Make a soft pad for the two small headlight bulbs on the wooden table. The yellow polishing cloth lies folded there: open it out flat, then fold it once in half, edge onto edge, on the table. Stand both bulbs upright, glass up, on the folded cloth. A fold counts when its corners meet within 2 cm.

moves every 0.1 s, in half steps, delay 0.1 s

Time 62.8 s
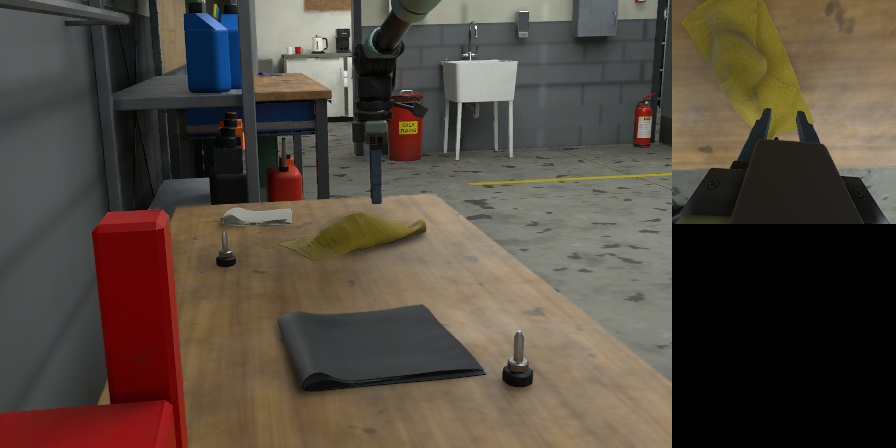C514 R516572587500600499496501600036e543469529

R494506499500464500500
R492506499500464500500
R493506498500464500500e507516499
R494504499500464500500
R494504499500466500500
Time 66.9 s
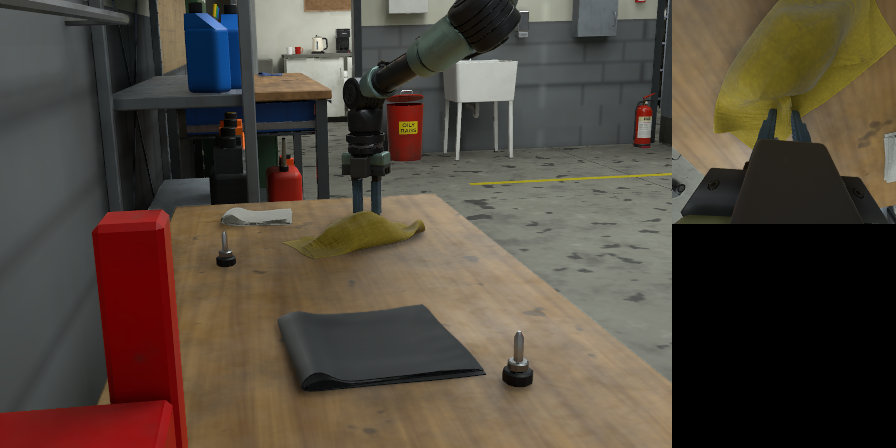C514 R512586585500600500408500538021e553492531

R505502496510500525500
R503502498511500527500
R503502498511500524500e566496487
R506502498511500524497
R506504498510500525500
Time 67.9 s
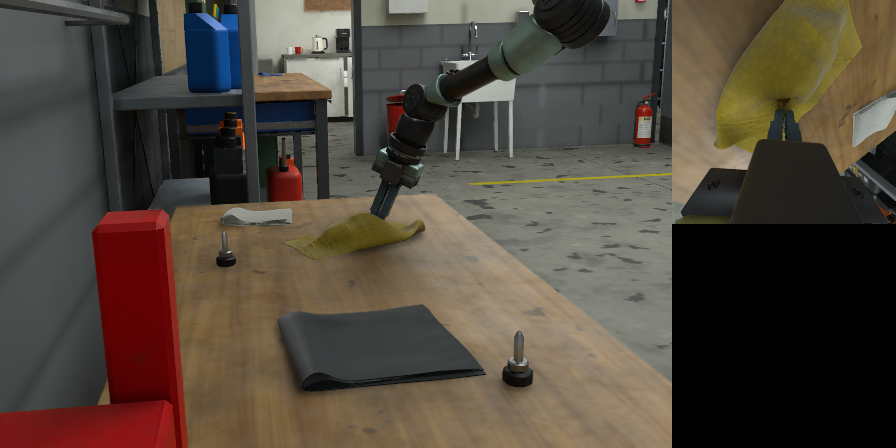C514 R514585584463592515415460535003e584492527

R506508495
R506506495498500497500
R507500499494504489500
R507492502490510480500e436478489
R507484505486514475500e411470491
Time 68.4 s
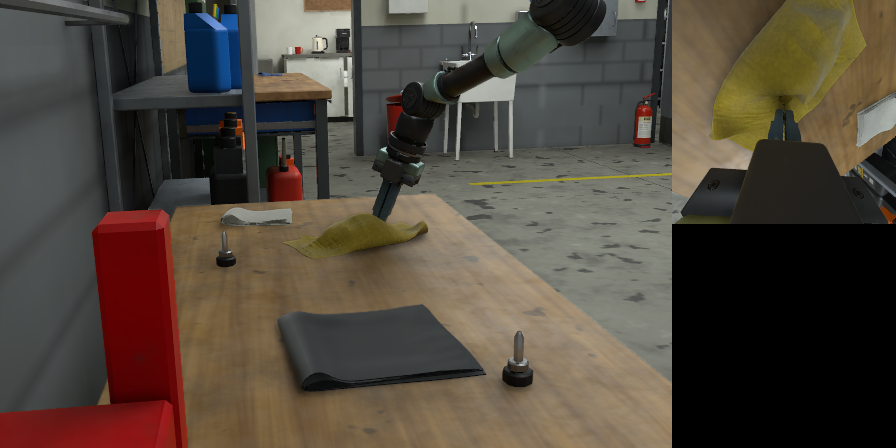C514 R515585584468594514414466538002e582491526

R508478507483516472500
R509474508485516471500
R512474509485518471500
R515478509482518474500
R515480509482518476500
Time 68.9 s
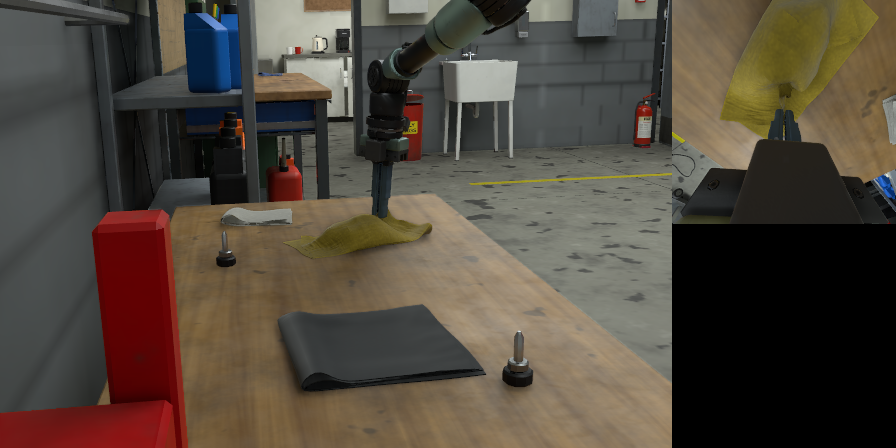C514 R518578586495600502417495555002e558483526

R515482506480518478500
R514482505478518479500e423490538
R515482506478520479500
R515482506478520479500
R516484508478520479500
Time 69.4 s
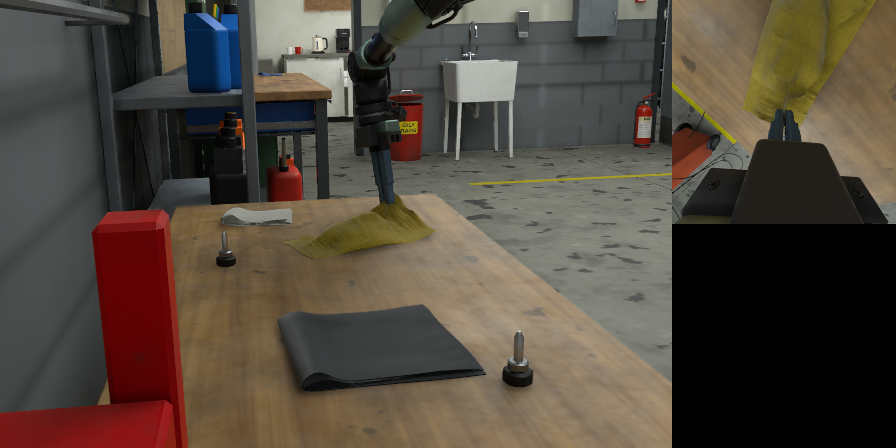C514 R522573588515597481430524567002e538480534

R519484508477520477500
R518482506478518479500
R516482508478518479500
R513484507481516482500
R511488504485514487500
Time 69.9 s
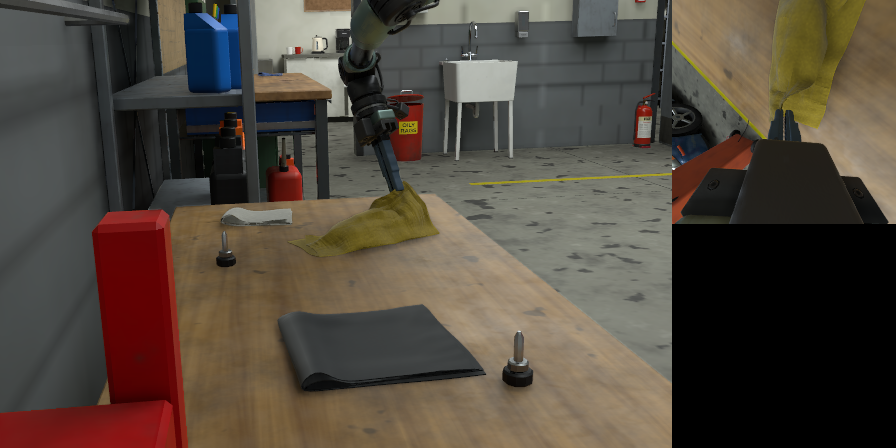C514 R527568590528586458450550571002e522482548

hold
hold
R500500500
hold
R500502503499500498500
R500514510495500497500
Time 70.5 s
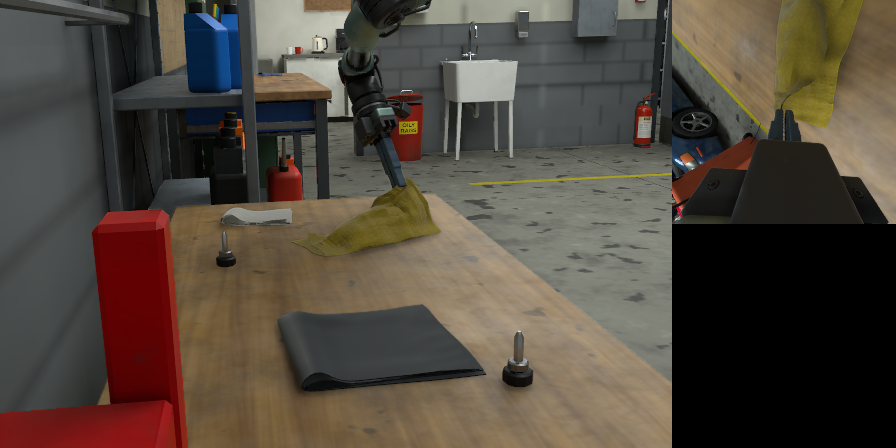C514 R528567591529583453456556570002e519483553

R500526520489500493500e479524547
R503534526485500491500
R502540529484498490500
R501544527487498493500
R498542524491500495500
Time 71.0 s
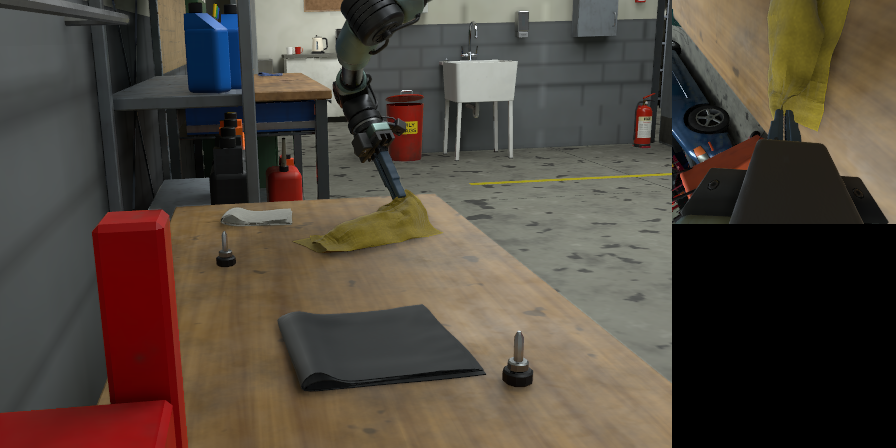C514 R528574596536575444460566563002e514491566

R498538520493500495500
R500532516496500498514
R499518508
R498502504500500500509
R491492515
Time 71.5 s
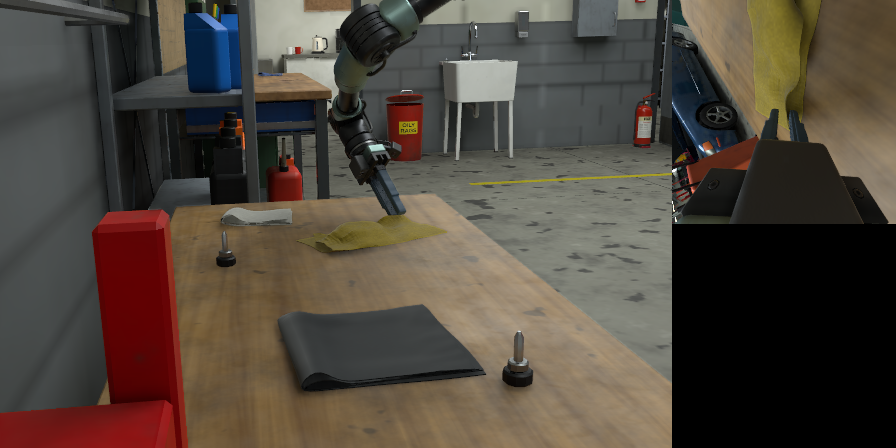C514 R528583601538570440462572559016e514498577

R484484525501500502506
R484472525505500503500e488480504
R486466518512500509504
R491460507521500514500
R495458497528502516500
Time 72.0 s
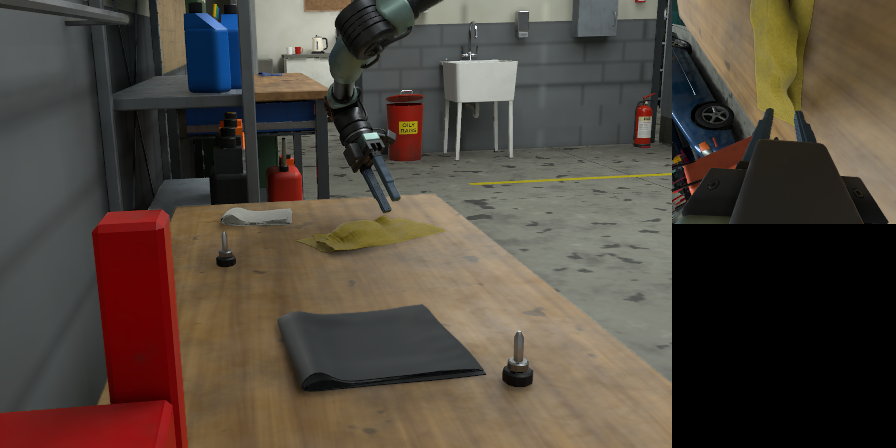C514 R524577606536574443460568562030e512494577

R494470489526510510500
R493484485521520504503
R492492483517528499500
R490496485514534499500e503472475
R490498485513536497500
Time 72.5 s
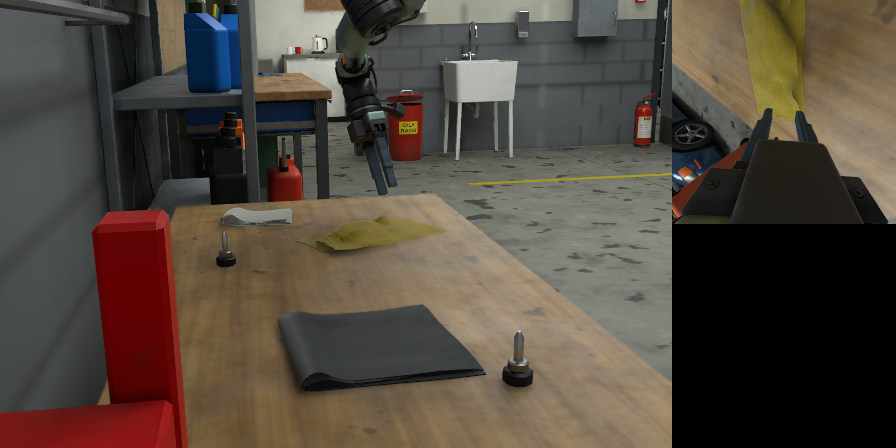C514 R522570603523587457465549580033e515486561

R491498482513534497500
R491500482513534497500
R490502480515534496503
R490502480515534496500
R490502480513534497500
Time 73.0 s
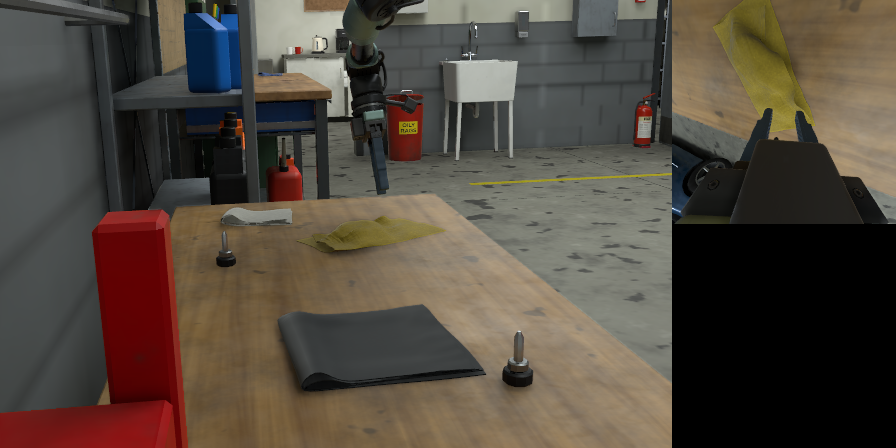C514 R520570598512592464496537593033e517479553

R491500482513534497500e515468470
R490500480513534497500
R490502480513534497500
R491502482515534496500
R491500482515534496500
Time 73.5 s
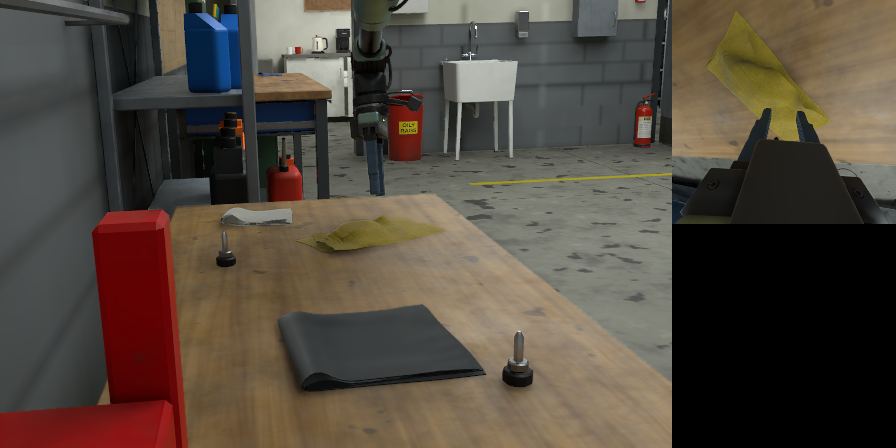C514 R517571593504596473528524593036e522472545

R491500482513534497500
R491500482513534497503
R491500482514534499500e522466476
R494500482516534498500e526468477
R494500482515536496500e525468480
